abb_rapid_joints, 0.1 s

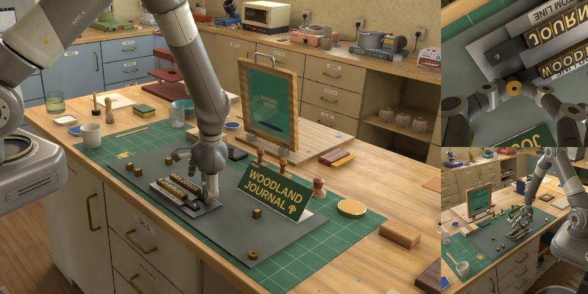R joints 29 41 3 115 9 26 -96, 517 -182 52, 9 11 -99, 66 74 14, 18, tips 0 -22 176, 30 104 172, 0 19 178, -30 104 172. Torso joints 878. Base. Camera -332 -832 693, 74 53 -42, 59 -81 2
MoveAbsJ [29.2,41.3,3.4,114.9,8.6,26.2,-95.8], vmax, fine, tool0;
g_MoveTo 17.9;
Set_thumb [0.0,-22.4,175.7];
Set_index [30.3,104.3,171.7];
Set_middle [0.0,18.8,177.6];
Set_ring [-30.3,104.3,172.3];
Set_torso [878.0];
Set_base [0.0,0.0,0.0];

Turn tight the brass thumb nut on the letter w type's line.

MoveAbsJ [21.9,39.8,-3.4,118.0,21.6,21.0,-74.8], vmax, fine, tool0;
g_MoveTo 3.1;
Set_thumb [0.0,-7.4,170.2];
Set_index [30.3,97.3,175.0];
Set_middle [0.0,-1.2,169.5];
Set_ring [-30.3,102.2,173.4];
